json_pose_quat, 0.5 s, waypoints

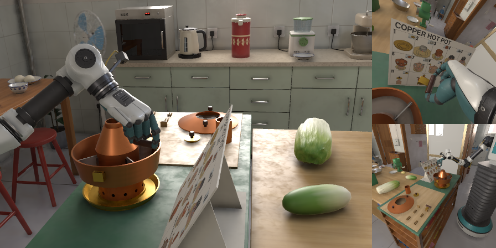R 517 -439 223, 20 6 -98, 30 -95 0, 34, tips 15 13 124, 15 78 125, 7 45 63, -10 43 56, -22 41 51. Base. Camera 90 -1122 567, 59 72 -36, 76 -65 -4
{"arm": {"position": [0.517, -0.439, 0.223], "rotation": [0.016, -0.983, -0.150, -0.103], "gripper": 0.034, "thumb": [0.015, 0.013, 0.124], "index": [0.015, 0.078, 0.125], "middle": [0.007, 0.045, 0.063], "ring": [-0.010, 0.043, 0.056], "little": [-0.022, 0.041, 0.051]}, "base": [0.000, 0.000, 0.000]}

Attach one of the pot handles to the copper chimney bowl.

{"arm": {"position": [0.415, -0.379, 0.198], "rotation": [0.035, -0.945, -0.309, -0.101], "gripper": 0.019, "thumb": [0.016, 0.038, 0.120], "index": [0.018, 0.054, 0.120], "ring": [-0.010, 0.042, 0.056], "little": [-0.021, 0.041, 0.052]}}
